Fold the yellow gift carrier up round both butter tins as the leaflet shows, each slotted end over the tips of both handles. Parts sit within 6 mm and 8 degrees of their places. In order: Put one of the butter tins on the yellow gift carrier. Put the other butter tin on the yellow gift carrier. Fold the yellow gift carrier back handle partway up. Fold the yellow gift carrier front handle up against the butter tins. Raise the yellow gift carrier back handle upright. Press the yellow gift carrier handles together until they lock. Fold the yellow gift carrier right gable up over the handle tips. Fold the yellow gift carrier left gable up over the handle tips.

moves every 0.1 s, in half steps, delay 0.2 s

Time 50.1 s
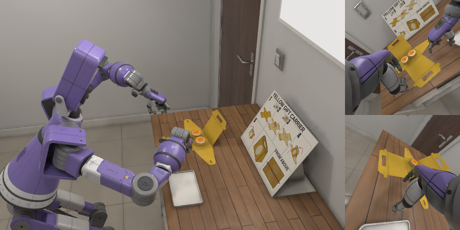C533 R501761560500600500525500597055t515499624i515595625m507544574r490541566e465723471 L474731607500600500400500494011t517471606i517435608m507457575r490460566e399693662

R553500515t500509501i500491501m500500498r500500499 L505544474500490500500
R577502522t500502500i500498500m499500500r500499500 L508566461500484500500
R592502527t500508500i500492500m500500499r500500499 L510578455500482498500
R596502528500502500500t500497499i500503499m500500501r500500501 L512580452500482498500
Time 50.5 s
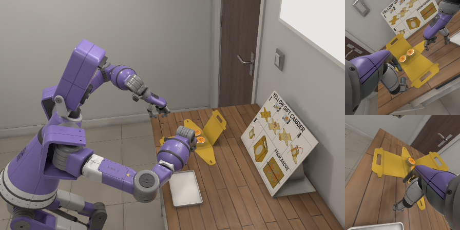C533 R513761564499600500524500597047t515504625i515589626m506544574r490540566e467723478 L475741601500600500401500486011t517471606i517435608m507457575r490460566e404696660

R592502527 L510580455500484498500e550536468
R577508522 L508578463500486498500e541534472
R555518516t500498500i500502500 L505574476502490498500e528532479
R530526508 L501564487
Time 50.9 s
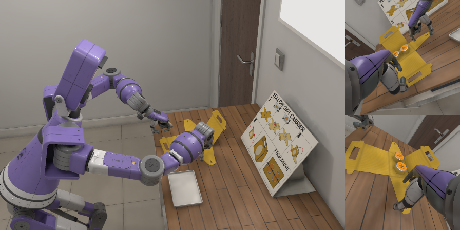C533 R531762568498600500525500597050t515502624i515591625m506544574r490540566e470719497 L477757592501600500403501475011t517471606i517435608m507457575r490460566e415704654

R513522503 L501548496
R504520499 L500528500
R502516500
R500512500
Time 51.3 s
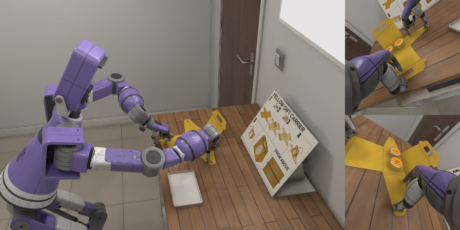C533 R533766569499600500525500597051t515502624i515591625m506544574r490540566e470719503 L477765592502600501404502474011t517471606i517435608m507457575r490460566e417709652

hold
L500502500
R500512498t500501500
Ri500502500
hold
Rt500502500
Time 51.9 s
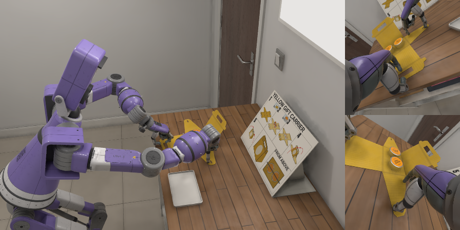C533 R533766569500600501525499597051t515501624i515591625m506544574r490540566e470719503 L477765591502600501403502474011t517471606i517435608m507457575r490460566e416709652

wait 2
Rt500502501
Ri500502501
L504500501
Ri499503500
Rt500503500i500499500r500500499
Rt500509500i500491500m500500498r500500497
Rt501517500i501483500m500500497
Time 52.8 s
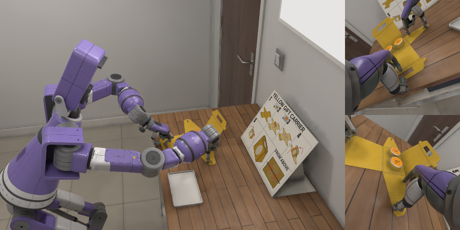C533 R533766569500600501525499597051t515502625i515591626m506544574r490540566e470719503 L477765592502600501403502474011t517471606i517435608m507457575r490460566e417709652

Rt501518500i501482500m500500497r500500497 L502504500
Rt501513500i501488500m500500497r500500497 L502510500
Rt500502500i500498500m500500497 L500518502
Rt500496500i500503500m500500497r500500497 L500522502
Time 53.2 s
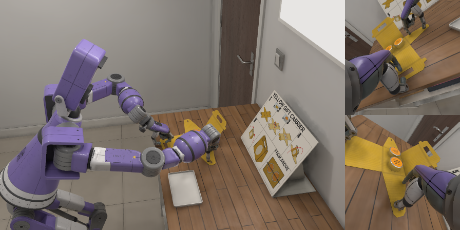C533 R533766570500600501525499597034t516513625i515581626m506544571r490540563e470719503 L477766592502600501403502474011t517471606i517435608m507457575r490460566e417710652

Rt500494500i500505500m500500497r500501497 L502522502
Rt500493500i500506500m500500497 L502520500
Rt500492500i500507500m500500499r500501500 L502516500
R500516498498500500500t499493500i499508500m500500501r500500502 L502510500
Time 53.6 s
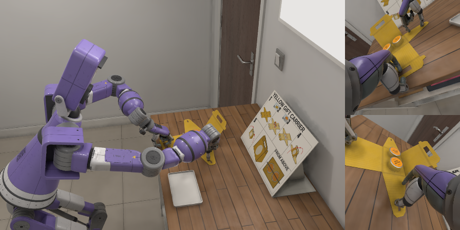C533 R533766570500600501525499597036t516512625i515581626m506544567r490541559e470719503 L477770592502600501403502474011t517471606i517435608m507457575r490460566e416712651

Rt499494500m500500503r500500503
Ri500508499m500500504r500499503
Lt500497500i500502500
R499514496m500500502r500499502 Lt500495500i500504500
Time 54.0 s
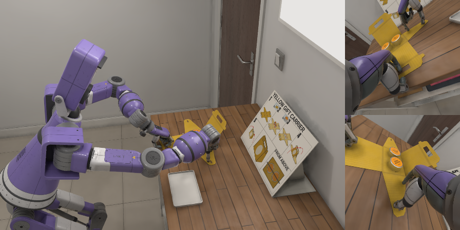C533 R533766570500600501525499597044t515507625i515587626m506544569r490541562e470719503 L477771592502600501404502474010t517471606i518435607m507457575r490460566e416713651

Rt500497500i500502500m500500502 Li500504500
Rr500500502 Li500504500
Li500504500
Rm500500501 Lt500499500i500504500
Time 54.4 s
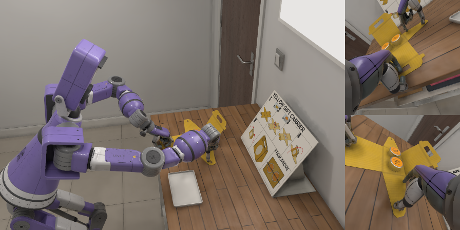C533 R533766570500600500525500597045t515507625i515590626m506544572r490540564e470719503 L477771592502600501404502474004t517467606i518439607m507457575r490460566e416713651

Lt500498500i500504500
Lt500500501i500504500
Lt500500499i500501500m500500499
Lt501497498i501503498m500500498r500500498
Lt501494497i501504497m500500497r500500497
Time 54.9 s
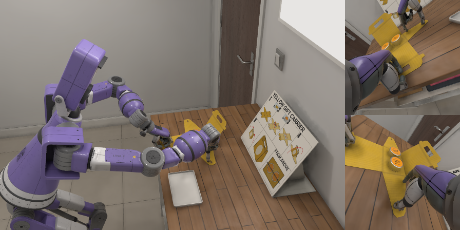C533 R533766570500600500525500597045t515507625i515589626m506544573r490540565e470719503 L477771592502600501404502474002t517467606i518443608m507457574r490460566e416713651

Lm500500497
Li501506497m500500497r500500497
Lt500494497m500500497r500500497
Lm500500497
Lm500500497r500500497
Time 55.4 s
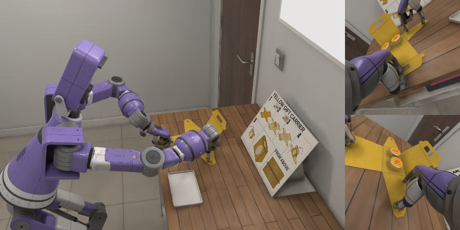C533 R533766570500600500525500597045t515507625i515589626m506544573r490540565e470719503 L477771592502600501404502474002t518466606i519442607m507457570r490460562e416713651

hold
L500500500498500502500m500500497r500499497
L500492502497500507500
L502480502497500513500m500500497r500499498
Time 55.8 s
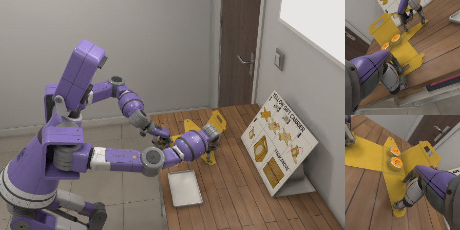C533 R533766570500600500525500597045t515507625i515590626m506544573r490540565e470719503 L477771592502600501404502474002t518466606i519442607m507456567r490459559e416713651

L505470503496500519500
L507466503494500526500
L511460504491500533500m500499499r500499499e520464487
L515458505489500535500e521464485
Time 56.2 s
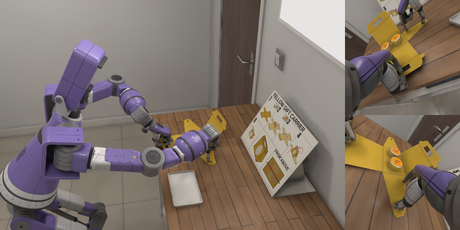C533 R533766570500600500525500597045t515507625i515590626m506544573r490540565e470719503 L477766592488599497404488474002t518466606i519442608m507456564r490458557e418709651

L520454506490500537500
L522456505490500537500
L524458505490500537500
L526460506490500537500
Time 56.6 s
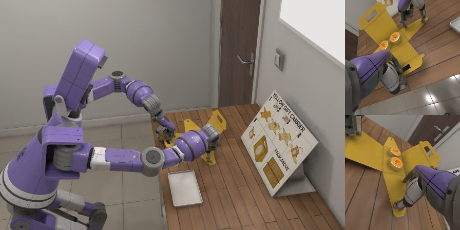C533 R533766570500600500525500597045t515507625i515590626m506544573r490540565e470719503 L479758592466594491410465475002t518466606i519442608m507455563r490457556e423702646

L530462508490500537500
L533464509490500539500
L535468509490500537500
L535472509489500535500t501496498i501505497
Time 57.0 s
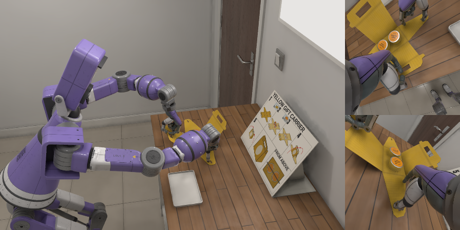C533 R533766570500600500525500597045t515507625i515590626m506544573r490540565e470719503 L485748594439578484425437479002t518466606i519442608m507455563r490457556e432699637

L524482507493500524500t500499499i500502499
L511492504t500501500i500499500
L505498503500500502500t500502500i500498500
L503500503t500503500i500498500
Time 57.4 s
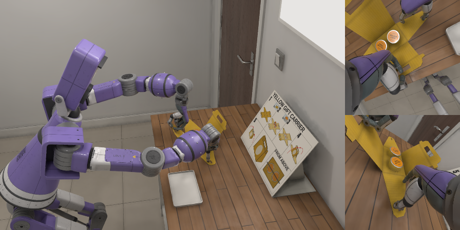C533 R533766570500600500525500597045t515506625i515590626m506544573r490540565e470719503 L489744595426565480437424484002t518466606i519442608m507455563r490457556e439698626

L499504504502502489500t500506501i499493500m500501504r500501503
L492506510503504479500t499510501i498489500m500501507r500502506
L487508515506506470500t499514501i498485499m500502507r500502508e461494564
L487508515507508466500t498510501i498487499m499500506
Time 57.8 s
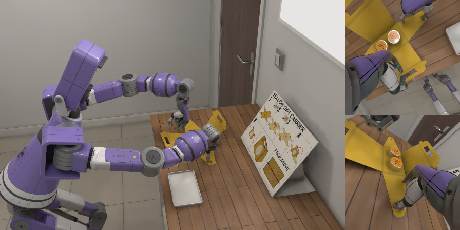C533 R533766570500600500525500597045t515506625i515590626m506544573r490540565e470719503 L489744595429568482434427484009t518471606i518437608m507456565r490458557e436698630

L487508513505508466500t498507500i499492500m499500504r500500504
L485510516504508464500t499503500m500499503
L485510516504508464500
L485510516507510466500r500500501
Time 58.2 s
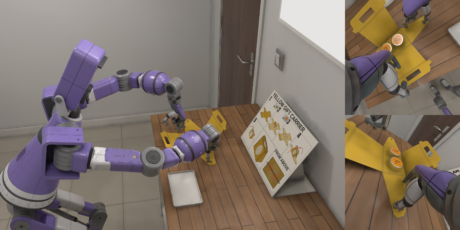C533 R533766570500600500525500597045t515506625i515590626m506544573r490540565e470719503 L486746599447584488418445485029t515483607i516422607m506457573r490460565e427698643

L485510514507510466500m500500501
L485512514505508466500
L485510516504508464500
L485512516504508464500e443510539
